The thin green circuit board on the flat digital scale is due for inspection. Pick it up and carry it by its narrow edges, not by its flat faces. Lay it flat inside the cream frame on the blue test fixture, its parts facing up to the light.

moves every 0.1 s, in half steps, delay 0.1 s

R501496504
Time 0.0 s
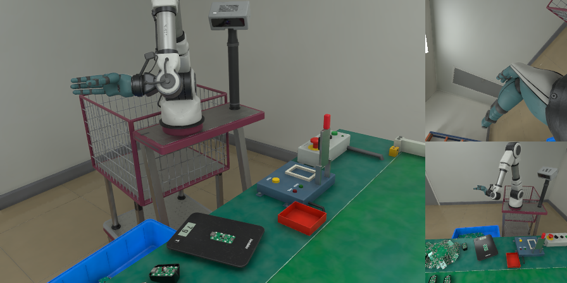C524 R407567510422487439438516577096t515488623i521606624m504606625r487607622e465493571

Rm500498500
Ri498500500m500481499r500489501
R499498502i496500500m500456485r500458494
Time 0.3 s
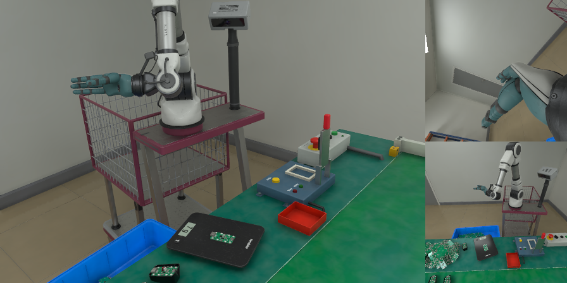C524 R407567510422487439438515577096t515488623i521606624m504604625r487606622e465493571

Ri495500500m502446462r502437467
Rm502461457r503451448
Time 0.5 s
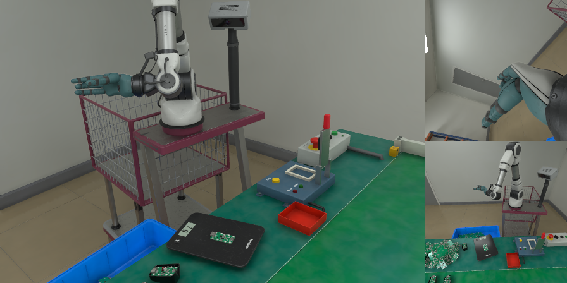C524 R407567510422487439438516577080t515488623i517606624m504559607r488560612e465493571

Ri498500500m502484471r502480459
Rr501497481
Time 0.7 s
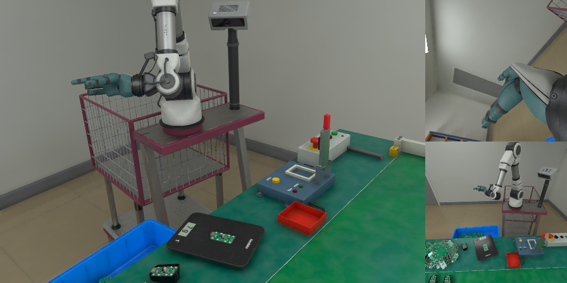C524 R407567510422487439438516577072t515488623i516604624m506544581r490540574e465493571

Rm500499494r500499493
Rt500501500i500499500m500500495r500501495
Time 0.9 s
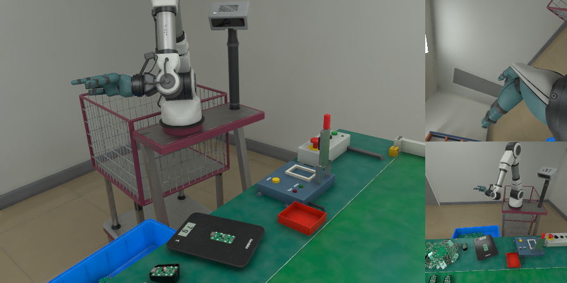C524 R407567510422487439438516577072t515488623i515605624m506543578r490539570e465493571

R509502498502498501500t500512501i500489501
R521510492508492502500t500515501i500487501
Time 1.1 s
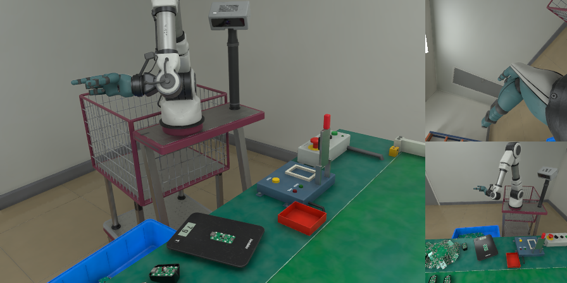C524 R408567510422487439438515577066t515492624i515601625m506544575r490540567e465493570

R537522482516486503500t500514501i500485501
R547530474522480502500t500513500i500486500
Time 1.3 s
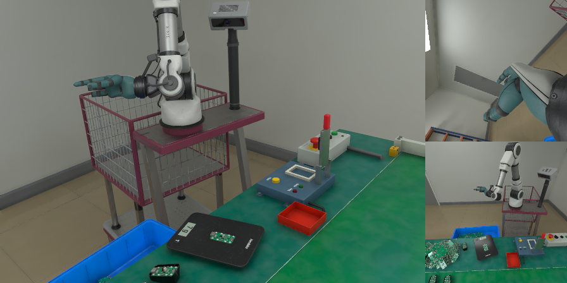C524 R411570508425490435434511574050t515502624i515591625m506544574r490541566e466494568

R555538468528476504500t500513500i500487500
R560540466529474507500t500513500i500488500
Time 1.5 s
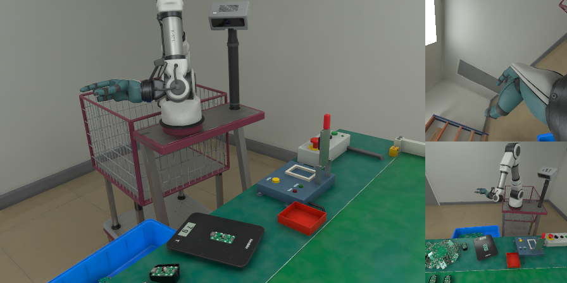C524 R417574504431495428428503569037t515511624i515581625m506544574r490541566e467495565

R563542464529472507500t500511500i500488500
R562540466528472504500t500509500i500490500
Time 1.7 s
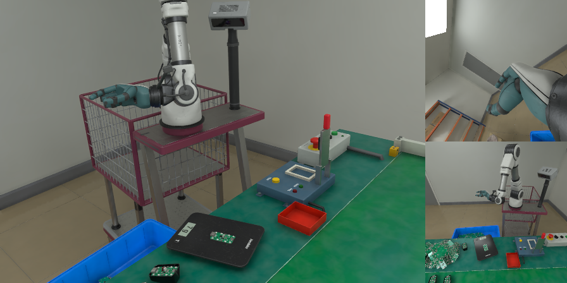C524 R424579499438502421421494562026t515518625i515574625m506543574r490541566e469497561

R560540466528472504500t500507500i500495500
R558540467527472506500t500503500i500498500
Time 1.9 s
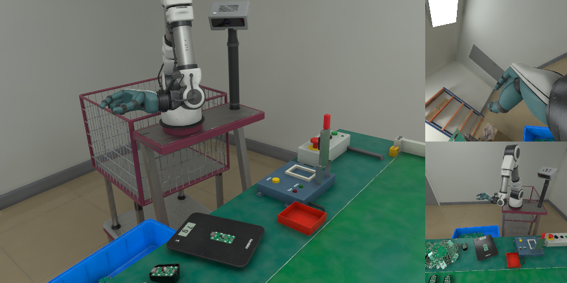C524 R431584495446509416416487553019t515523625i516569625m506543574r490541566e471498558

R558540467527470506500t500499500i500499500
R555540468528470504500t500507498i500490498m500500499r500500499
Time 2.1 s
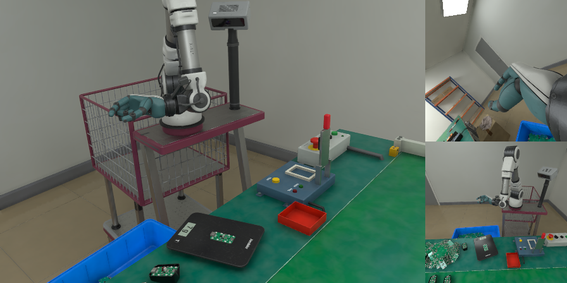C524 R437589491455517412411480542018t515523625i516569625m506543574r490541566e473500555

R553540468526470503500t500502500i500499500m500500501r500499500
R554540466526470503500t501509498i501493498m500500499r500500499
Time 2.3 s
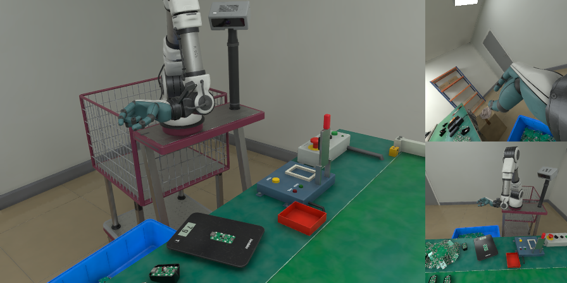C524 R443594488464525410408475530012t515527624i516564625m506543574r490540566e475501554

R553540468528468504500t500498501i500504501m500500501r500500501e501510484
R553538468527468506500i499504501r500500501
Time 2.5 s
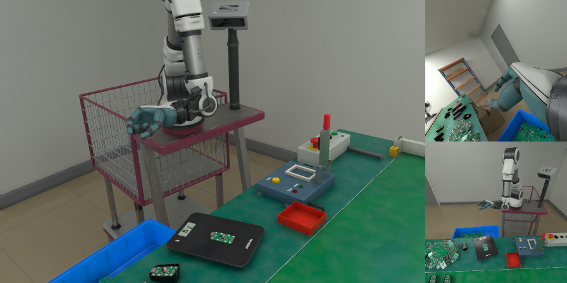C524 R449599484474533410406472517009t516529623i516563624m506543574r490540566e475502552

R548538470526470505500r500500501
R548538470524470503500
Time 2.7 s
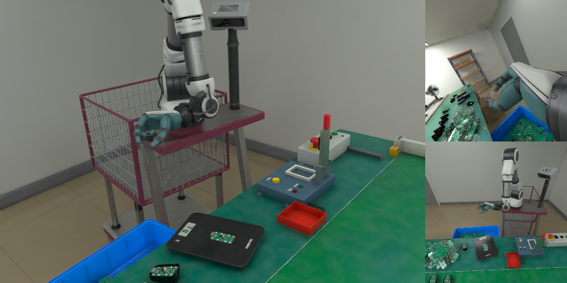C524 R454603480482541411405468504015t515526625i515568626m506543575r490540567e475503550

R549538468526468503500r500500499
R546538470526468503500
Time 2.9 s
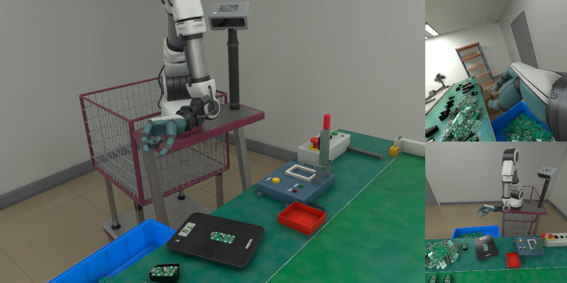C524 R460608477492549413406468491016t515525625i515568626m506543575r490540567e476504549

R546540472526468503500
R546540472524468503500
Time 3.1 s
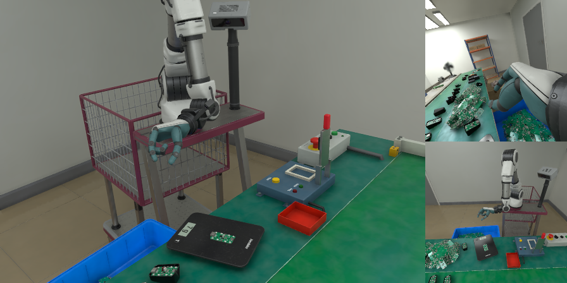C524 R465613473500557418408468477016t515525625i515568626m506543575r490540566e475504548

R546540472524468503500
R544538471524468503500
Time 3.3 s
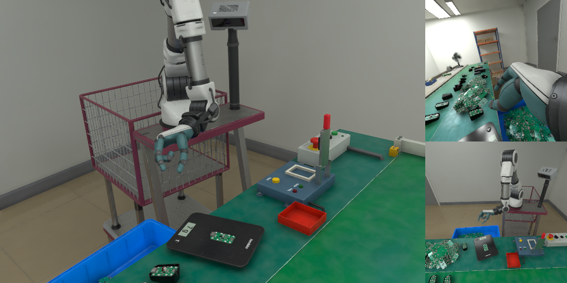C524 R470618470509564424412469464016t515525625i515568626m506543575r490540566e475505546

R541540473524468503500e482508484
R539540472524468503500
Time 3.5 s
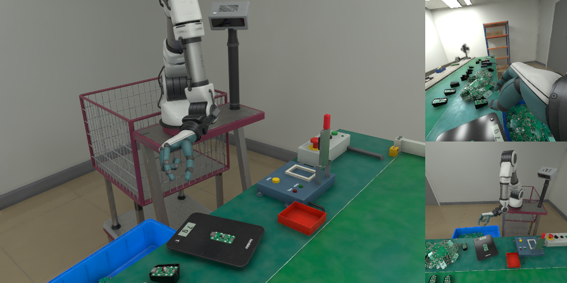C524 R475623467516571431417472452016t515525625i515568626m506543575r490540566e474506545

R539542474524466503500
R541542474524466503500
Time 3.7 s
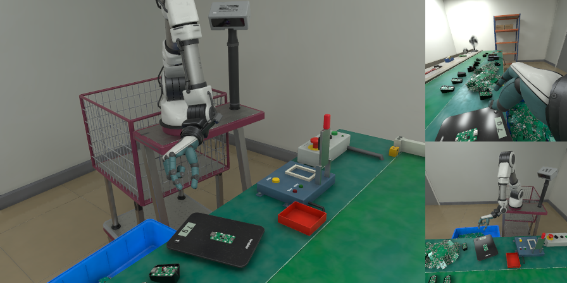C524 R479628464523577440424476440016t515525625i515568626m506543575r490540566e472507542

R538544476525468501500
R538546476525468501500
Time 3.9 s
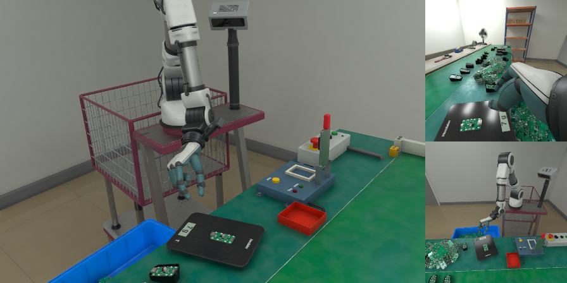C524 R484633462529582450432481429016t515525625i515568626m506543575r490540566e471509540

R534546477524468503500
R533548479524466503500
